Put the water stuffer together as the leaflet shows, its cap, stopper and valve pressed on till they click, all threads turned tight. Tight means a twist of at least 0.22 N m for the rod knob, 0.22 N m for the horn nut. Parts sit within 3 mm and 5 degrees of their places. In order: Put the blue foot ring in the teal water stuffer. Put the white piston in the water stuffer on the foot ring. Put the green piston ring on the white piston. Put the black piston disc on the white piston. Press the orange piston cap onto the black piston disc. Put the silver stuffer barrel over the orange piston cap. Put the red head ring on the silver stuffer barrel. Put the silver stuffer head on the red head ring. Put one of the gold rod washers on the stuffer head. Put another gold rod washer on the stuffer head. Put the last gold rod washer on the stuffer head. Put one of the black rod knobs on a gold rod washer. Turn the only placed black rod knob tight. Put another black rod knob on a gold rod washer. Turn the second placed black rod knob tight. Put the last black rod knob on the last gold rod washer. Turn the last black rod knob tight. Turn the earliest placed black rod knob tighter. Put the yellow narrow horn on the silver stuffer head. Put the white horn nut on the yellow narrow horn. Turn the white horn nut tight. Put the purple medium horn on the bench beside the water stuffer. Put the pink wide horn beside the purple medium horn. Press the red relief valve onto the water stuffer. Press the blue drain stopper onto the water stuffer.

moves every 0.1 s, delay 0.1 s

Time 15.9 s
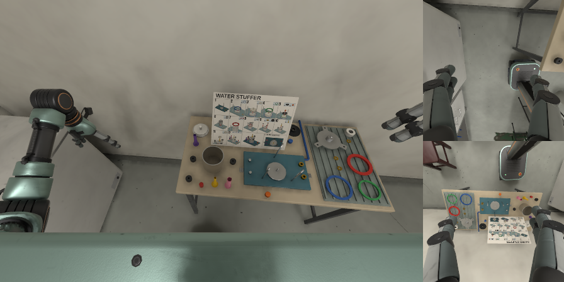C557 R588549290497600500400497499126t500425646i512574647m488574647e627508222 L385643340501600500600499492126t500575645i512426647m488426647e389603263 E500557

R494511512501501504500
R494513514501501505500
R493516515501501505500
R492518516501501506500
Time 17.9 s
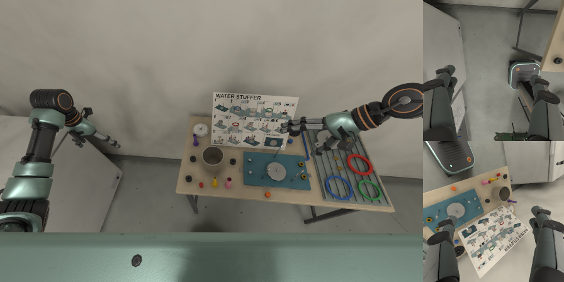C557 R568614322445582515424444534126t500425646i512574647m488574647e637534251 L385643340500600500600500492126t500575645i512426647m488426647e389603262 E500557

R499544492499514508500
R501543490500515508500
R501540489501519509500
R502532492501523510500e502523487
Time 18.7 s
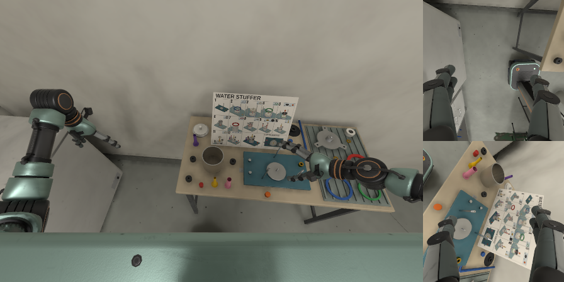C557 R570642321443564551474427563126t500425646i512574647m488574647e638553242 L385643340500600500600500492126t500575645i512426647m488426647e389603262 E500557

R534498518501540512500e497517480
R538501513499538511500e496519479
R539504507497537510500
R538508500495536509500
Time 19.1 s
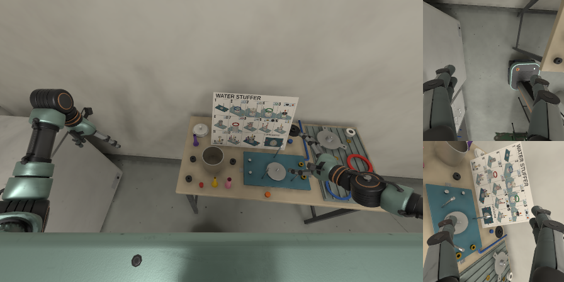C557 R586642330474555579532427561126t500425646i512574647m488574647e637562231 L385643340501600500600499492126t500575645i512426647m488426647e389603263 E500557

R535512492493533509500
R530516485490531509500
R526520480488529509500
R519522476487525509500
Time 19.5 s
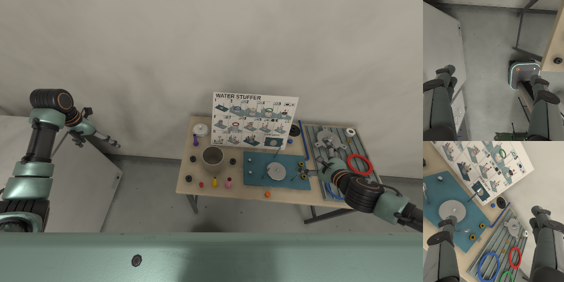C557 R601649326505564576567441545126t500425646i512574647m488574647e634570223 L385643340501600500600500492126t500575645i512426647m488426647e389603263 E500557

R514523474486522509500
R509523472485519509500
R505523471484517509500
R502521471485515509500
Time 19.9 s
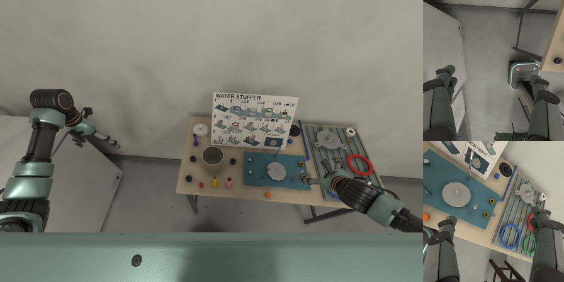C557 R607659316516579559585458532126t500425646i512574647m488574647e632575220 L385643340500600500600500492126t500575645i512426647m488426647e389603263 E500557

R501518472486513508500
R500516473485511508500
R500513476486509508500
R500511478488508507500
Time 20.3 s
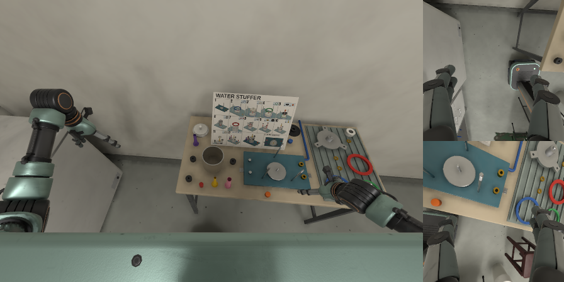C557 R608668304515592537595476521126t500425646i512574647m488574647e630578219 L385643340501600500600499492126t500575645i512426647m488426647e389603263 E500557

R501509479489508506500
R501507481489507506500
R501505483490506505500
R501504486492506505500
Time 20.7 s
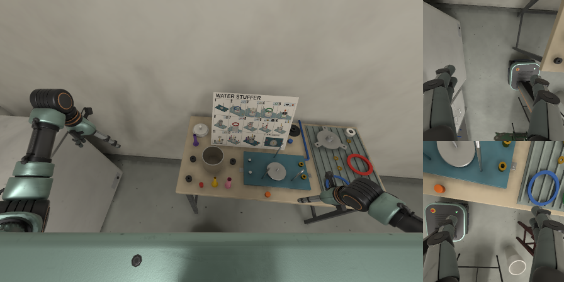C557 R608673294509598519598488513126t500425646i512574647m488574647e631576220 L385643340501600500600499492126t500575645i512426647m488426647e389603263 E500557

R502503487493506504500
R502502489494505504500
R502500491495504503500
R502500492495503503500
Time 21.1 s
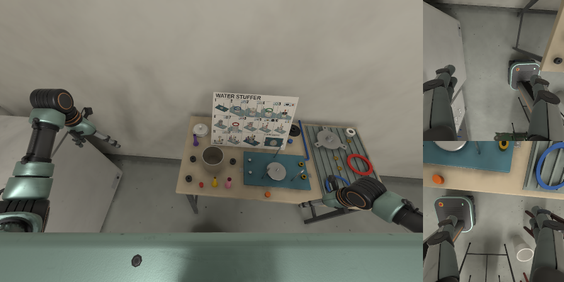C557 R608674289504600507600496506126t500425646i512574647m488574647e632574222 L385643340501600500600499492126t500575645i512426647m488426647e389603263 E500557

R501500493496503502500
R500499495497502502500
R500499496498502501500
R501499497
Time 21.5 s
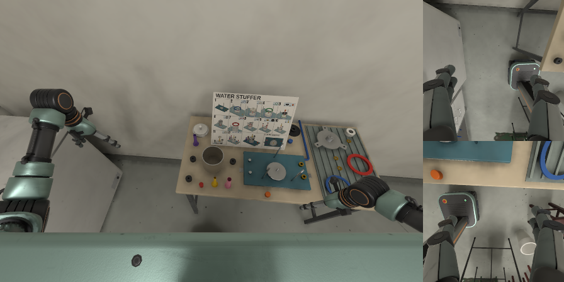C557 R609675286500600501600500501126t500425646i512574647m488574647e633573223 L385643340500600500600500492126t500575645i512426647m488426647e389603263 E500557

hold
hold
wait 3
R499499498
hold
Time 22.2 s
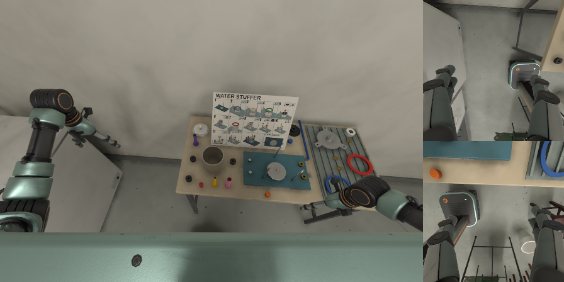C557 R609675286500600500600500500126t500425646i512574647m488574647e633572224 L385643340500600500600500492126t500575645i512426647m488426647e389603263 E500557

hold
R502499501
R509503510
R517509520
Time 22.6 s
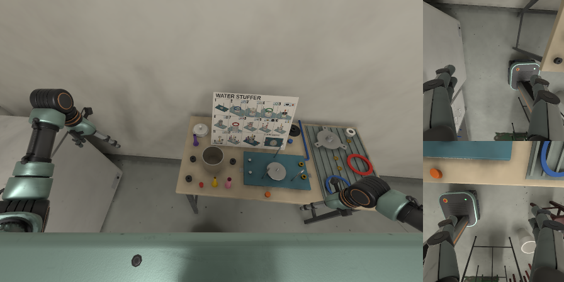C557 R609675286500600500600500500126t500425646i512574647m488574647e633572224 L385643340500600500600500492126t500575645i512426647m488426647e389603263 E500557

R523513529
R527515535
R528516537500500500500
R528517536
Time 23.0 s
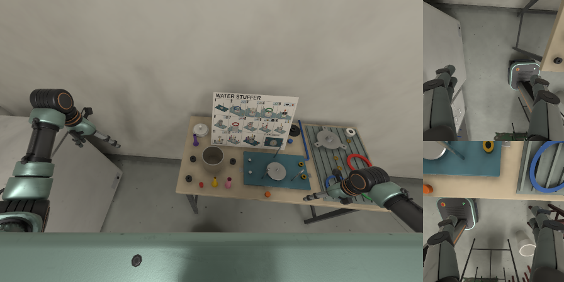C557 R620681300500600500600500500126t500425646i512574647m488574647e621595228 L385643340500600500600500492126t500575645i512426647m488426647e389603263 E500557

R528516536
R527515534
R521511526
R515507518
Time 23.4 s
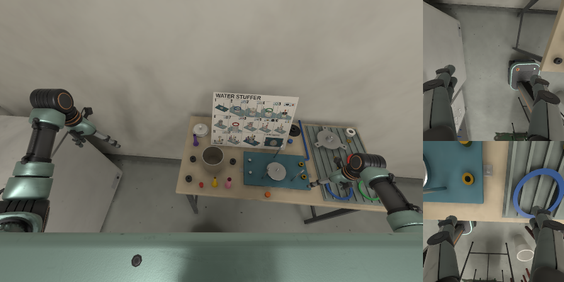C557 R631688315499600499600501500126t500425646i512574647m488574647e612605243 L385643340500600500600500492126t500575645i512426647m488426647e389603262 E500557

R509504509
R505501504
R502500501500500500500
R501499499
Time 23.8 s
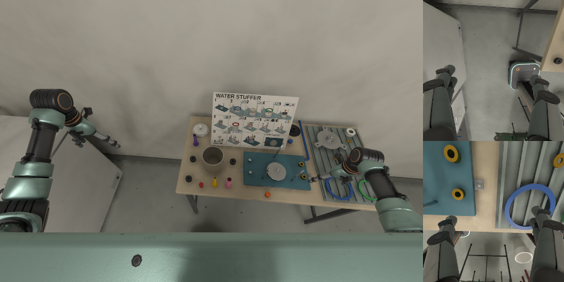C557 R634690319500600500600500500126t500425646i512574647m488574647e611606247 L385643340500600500600500492126t500575645i512426647m488426647e389603262 E500557

hold
hold
B501499499
B506492493
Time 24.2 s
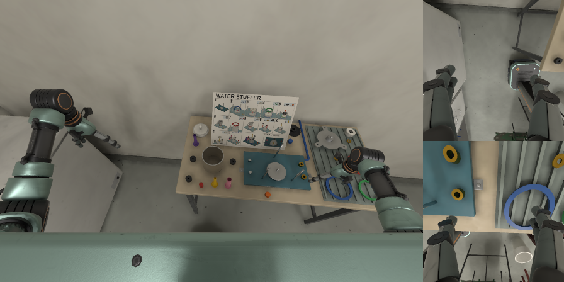C557 R635690319499600499600501500126t500425646i512574647m488574647e611606248 L385643340500600500600500492126t500575645i512426647m488426647e389603262 E500557

B514480482
L503499501500500501500 B521470473
B522468471
B517475478
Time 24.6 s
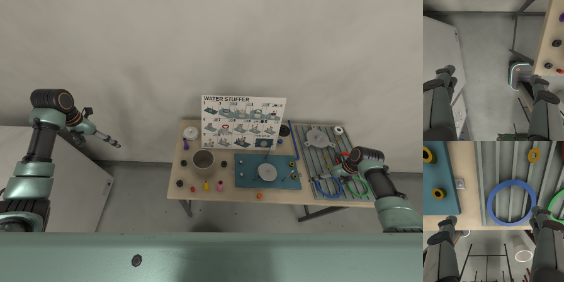C557 R636689320500600500600500500126t500425646i512574647m488574647e610606249 L386643341501600500600499491126t500575645i512426647m488426647e389603261 E500557

B509488489
hold
L487500490
R492493495
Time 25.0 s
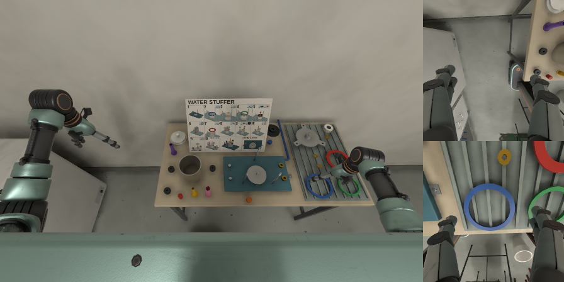C557 R634690319499600500600501500126t500425646i512574647m488574647e610606246 L384643339500600500600500492126t500575645i512426647m488426647e387603261 E500557

hold
hold
hold
hold
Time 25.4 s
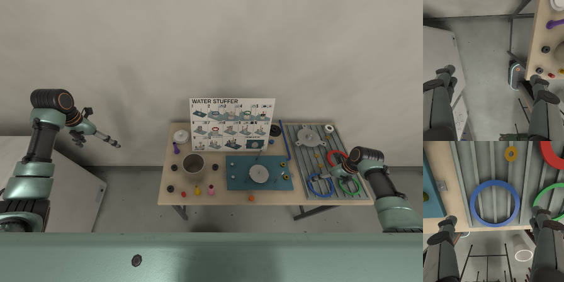C557 R635690319499600499600501500126t500425646i512574647m488574647e610606248 L385643340500600500600500492126t500575645i512426647m488426647e389603262 E500557

hold
hold
R496500497
R496504499501500499500 L500500500
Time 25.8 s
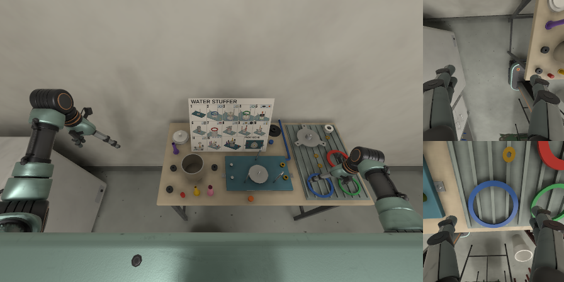C557 R635690319500600500600500500126t500425646i512574647m488574647e611606248 L385643340500600500600500491126t500575645i512426647m488426647e389603262 E500557

R498507500
R500508499
R500506499
R499503499
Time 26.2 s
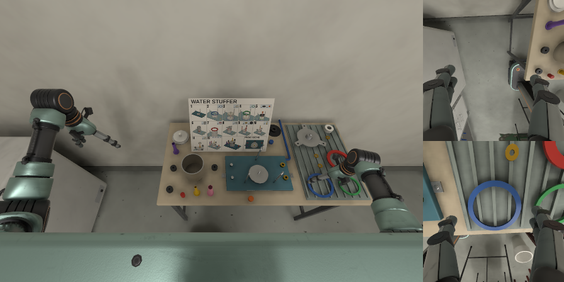C557 R633693319500600500600500500126t500425646i512574647m488574647e609607247 L385643340500600500600500492126t500575645i512426647m488426647e389603262 E500557

hold
R500500499
R500500499 L500499499
R500500499
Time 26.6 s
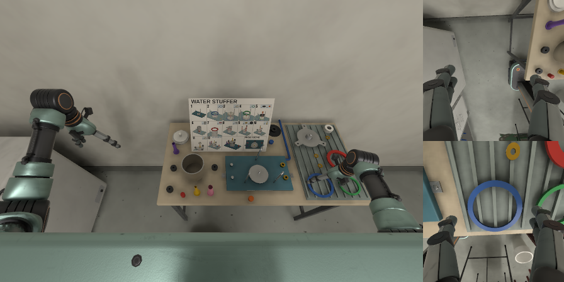C557 R634694319500600500600500500126t500425646i512574647m488574647e609608248 L385643340500600500600500492126t500575645i512426647m488426647e389603262 E500557

R500500499
hold
hold
R502509499500501500500t500501500
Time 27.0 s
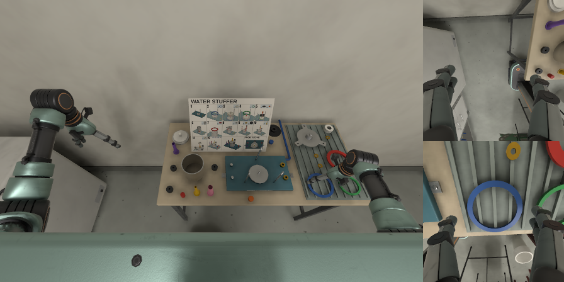C557 R633694319500600500600500500126t500425646i512574647m488574647e608608248 L385643340500600500600500492126t500575645i512426647m488426647e389603262 E500557

R503518499500503500500t500506503i500495502m500495502
R501519499t500501500i500499500m500499500
R499515499t500508502i500494502m500494502
R497508499t500515503i500489503m500489503
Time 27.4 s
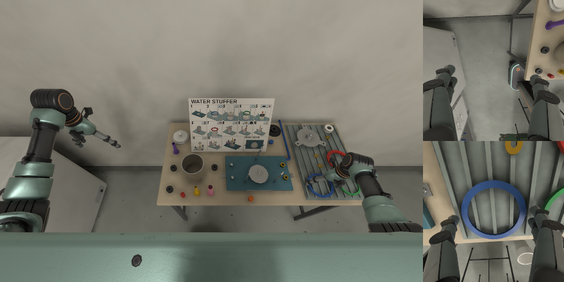C557 R634702319500600500600500498124t500429647i512571648m488571648e605610253 L385643340500600500600500492126t500575645i512426647m488426647e389603262 E500557

R494502499t500498499i500501499m500501499
R493500498t500493497i500504498m500504498
R494500498t500492497i500505498m500505498
R495500499t500495498i500503499m500503499
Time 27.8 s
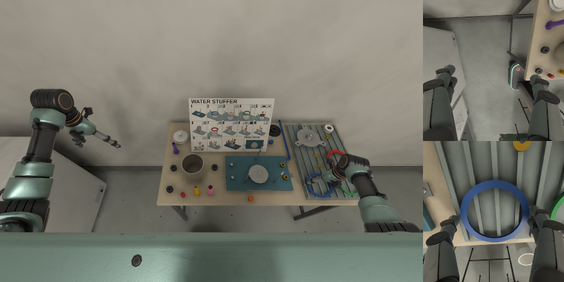C557 R632703319500600500600500498126t500428646i512571647m488571647e604610252 L385643340500600500600500492126t500575645i512426647m488426647e389603262 E500557

R495501500t500499500i500501500m500501500
R497502500
R499502499t500501501
hold
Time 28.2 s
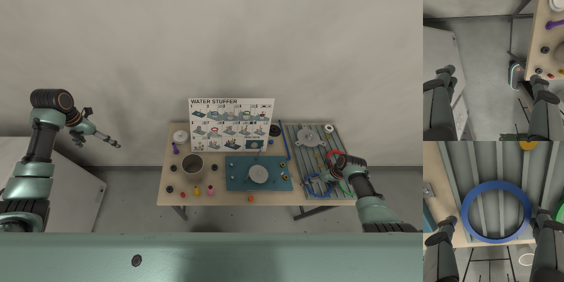C557 R630704319500600500600500498126t500426645i512573647m488573647e603611252 L385643340500600500600500492126t500575645i512426647m488426647e389603262 E500557

Rt500501500
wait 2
Rt500505500i500495500m500495500
hold
Rt500504500i500496500m500496500
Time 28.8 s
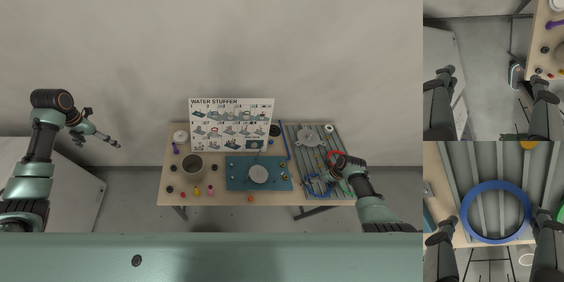C557 R630704319500600500600500498126t500428646i512571647m488571647e603611252 L385643340500600500600500492126t500575645i512426647m488426647e389603262 E500557

Rt500501500i500496500m500496500
Rt500499500i500499500m500499500
Rt500505502i500497501m500497501
Rt500511503i500495502m500495502
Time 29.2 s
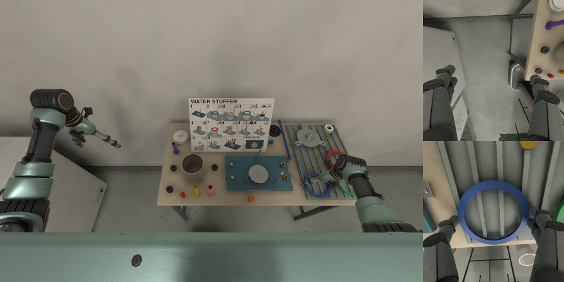C557 R630704319500600500600500498120t500430645i512567647m488567647e603611252 L385643340500600500600500492126t500575645i512426647m488426647e389603262 E500557

Rt500513503i500492502m500492502
Rt500511503
Rt500511502i500490502m500490502
R498491500
R495476502500498500500i500491502m500491502
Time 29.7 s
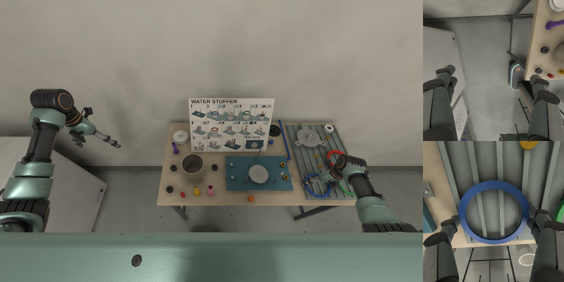C557 R630704319500600500600500498117t500432646i512567647m488567647e603611252 L385643340500600500600500492126t500575645i512426647m488426647e389603262 E500557

R486466507500495500500
R474463515500490500500
R465464520499486500500
R463465523499486500500
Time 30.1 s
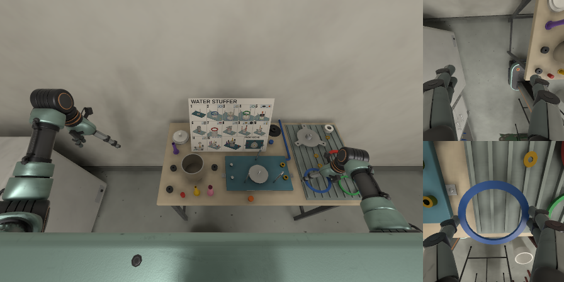C557 R624692323500600500600500506117t500432646i512566647m488566647e605610249 L385643340500600500600500492126t500575645i512426647m488426647e389603262 E500557

R462465523500486501500
R461466521500485501500
R459467517500484501500
R455470513500483500500
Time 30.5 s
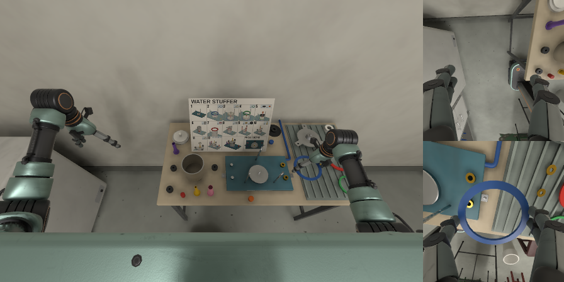C557 R608677332500600500596500528117t500432646i512566647m488566647e600613253 L385643340500600500600500492126t500575645i512426647m488426647e389603262 E500557

R452474508500483500500
R449478504500482500500
R448483499500482500500
R448488494500482501500
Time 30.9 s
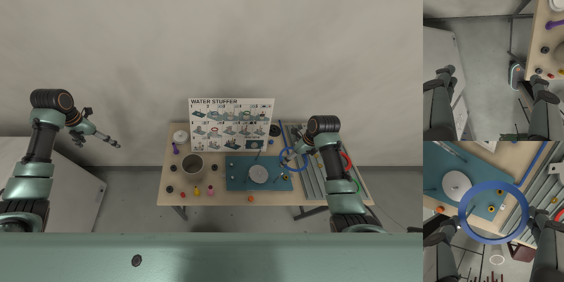C557 R587666337500600500586500552117t500432646i512566647m488566647e587619258 L385643340500600500600500492126t500575645i512426647m488426647e389603262 E500557

R451495492499484501500
R457502492499486500500
R467510493500489500500
R479516495500492500500
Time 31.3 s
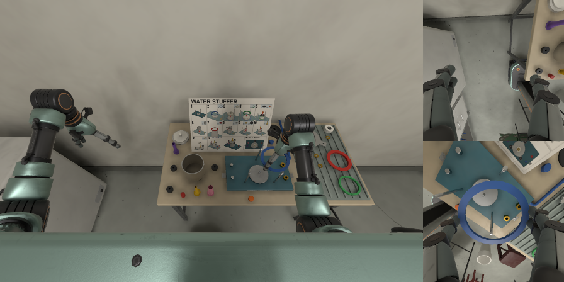C557 R566663334500600500571500571117t500432646i512566647m488566647e567623257 L385643340500600500600500492126t500575645i512426647m488426647e389603262 E500557

R488518497500496500500
R494517498500498501500
R498515498
R500514498
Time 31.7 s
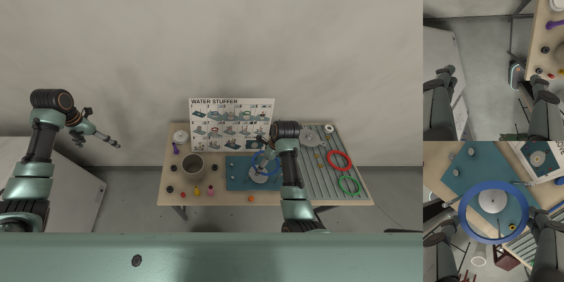C557 R559671333500600499565501576117t500432646i512566647m488566647e560625255 L385643340500600500600500492126t500575645i512426647m488426647e390603262 E500557

R500514499
R500513499501499500500
R500512499
R501512499
